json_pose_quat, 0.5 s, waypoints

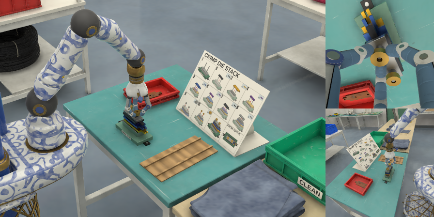R 451 -29 126, 0 -1 -100, -56 83 -1, 23, tips 0 -19 146, 16 9 146, -18 13 147. Base. Camera -522 -1467 1279, 51 66 -55, 80 -60 1
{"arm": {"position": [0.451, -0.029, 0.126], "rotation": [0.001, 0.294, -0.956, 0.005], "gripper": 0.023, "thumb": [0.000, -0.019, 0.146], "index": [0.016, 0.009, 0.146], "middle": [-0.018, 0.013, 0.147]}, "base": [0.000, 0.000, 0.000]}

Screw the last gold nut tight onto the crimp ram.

{"arm": {"position": [0.452, -0.029, 0.127], "rotation": [-0.003, -0.283, -0.959, 0.001], "gripper": 0.007, "thumb": [0.000, -0.012, 0.142], "index": [0.005, 0.003, 0.141], "middle": [-0.007, 0.002, 0.140]}}
